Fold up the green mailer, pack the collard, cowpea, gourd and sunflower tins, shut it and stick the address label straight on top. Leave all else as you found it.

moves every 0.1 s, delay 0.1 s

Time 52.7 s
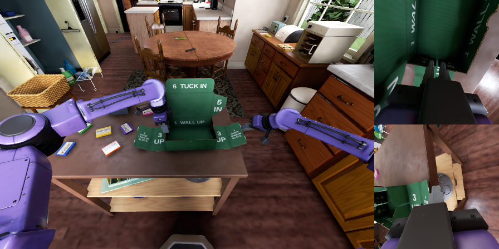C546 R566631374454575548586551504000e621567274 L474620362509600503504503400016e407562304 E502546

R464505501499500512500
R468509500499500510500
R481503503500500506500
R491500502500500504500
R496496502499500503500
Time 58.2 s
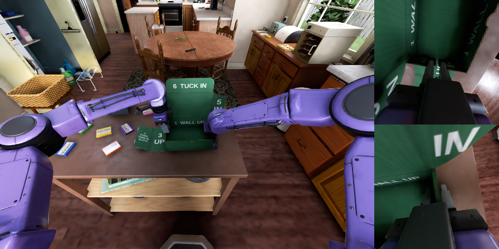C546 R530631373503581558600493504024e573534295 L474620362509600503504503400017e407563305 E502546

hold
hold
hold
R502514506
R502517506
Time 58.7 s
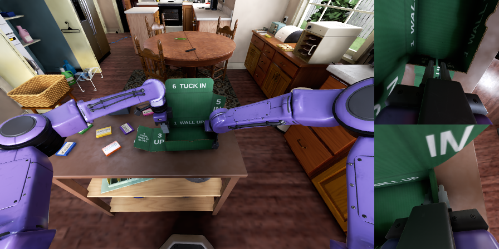C545 R530631373500582558600497505013e575534295 L474620362509600503504503400017e407563305 E502546

R502521507
R502522508
R502523508501501495510
R502524508501501495508
hold
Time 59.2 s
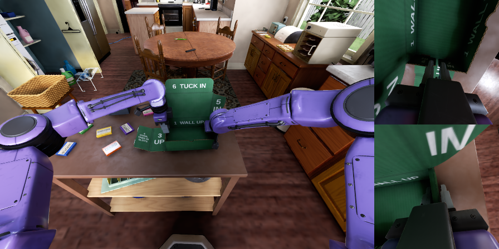C545 R530632374500582557600496506022e575535296 L474620362509600503504503400017e407563305 E502546

hold
R501519509
R501513507
R501505505504501499513
R500498499
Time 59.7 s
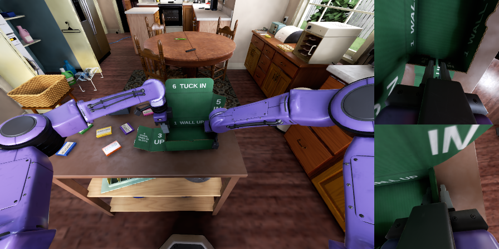C545 R530632373502583556600494506021e574535295 L474620362509600503504503400017e407563305 E502546

R499491493e501489492
R498490492e502490492 L499512501
R498492497
R500497501
hold
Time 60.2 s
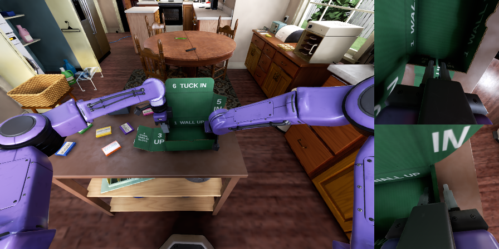C546 R530628369503581559600493505034e574531292 L474620361509600502504502400017e407562304 E502546

R500502502
hold
hold
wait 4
R500503501500500500490 L497494501498498499483
R499504501500499500477 L494478502498494498500
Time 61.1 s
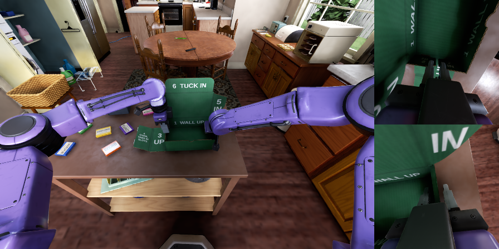C546 R530628369503581559600493505034e574531292 L474620361509600502504502400017e407562304 E502546

R499505501 L489475502498488495500
R500506499499500499500 L486479501499483493500
R501510499 L483492501500481491500
R501513499499500498496 L483499503500480491500e476505487
R501514499499500498505 L483502504500480491500e476509487
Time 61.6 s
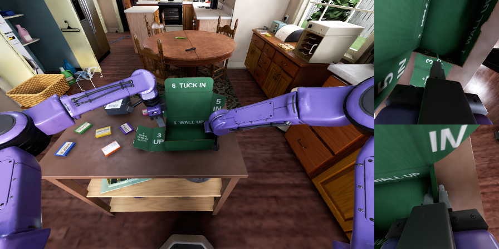C546 R529628370501581559600495505014e575531291 L469612361518598504526499403000e399559299 E502546

L484503504499480491500e478509487
L483503504499480491500e478506485
L483503504499481491500
L483503505500481491500
L483503505500480491500
